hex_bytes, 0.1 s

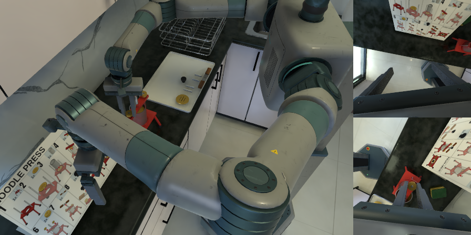R -183 819 699, 0 100 0, -100 0 1, 28. L -183 661 347, 0 100 0, 6 0 100, 128. Camera 1891, 0 77 64, 100 0 0

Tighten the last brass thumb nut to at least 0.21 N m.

800800800800800800AAA800800800800800800000
